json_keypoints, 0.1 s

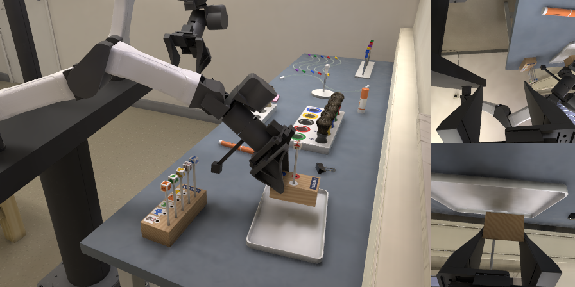R 733 -193 814, 78 -9 -61, 11 99 0, 60. L 402 129 947, -8 -77 -63, 99 -11 1, 75. Camera 754 -863 1246, -22 86 -46, 97 25 0
{"right": {"points": [638.8, -182.2, 887.8, 728.6, -232.2, 814.2, 737.2, -153.1, 813.9]}, "left": {"points": [411.5, 221.1, 1022.8, 449.5, 123.8, 947.1, 355.3, 133.9, 946.1]}}

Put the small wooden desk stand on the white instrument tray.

{"right": {"points": [640.9, -181.9, 872.6, 731.6, -226.8, 799.3, 739.1, -157.8, 799.2]}, "left": {"points": [411.4, 221.0, 1022.9, 449.7, 123.8, 947.2, 355.5, 133.8, 946.1]}}
